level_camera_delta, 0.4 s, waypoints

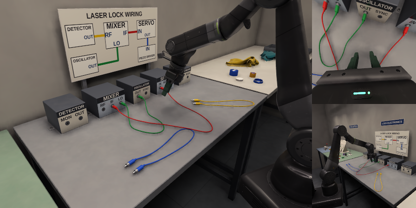R 47 367 874, -33 94 13, 38 0 93, 34. Base. Camera 462, 0 44 90, 100 0 0

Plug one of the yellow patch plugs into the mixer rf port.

R656512549500460498500 B500500500
